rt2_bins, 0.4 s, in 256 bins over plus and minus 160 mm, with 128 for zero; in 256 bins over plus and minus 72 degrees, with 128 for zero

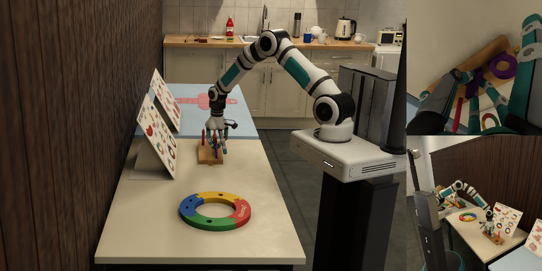R 251 -573 856, 1 0 -100, 93 -38 0, 4, tips 0 -10 146, 109 -36 132, 6 9 146, -6 8 147, -105 -34 136. Base. Camera 1153 1320 1661, -38 -86 -34, -92 40 2

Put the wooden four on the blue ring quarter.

0 127 128 131 128 128 128 252 128 129 128 122 130 133 128 128 128 128 128 128 131 129 130 128 128 128
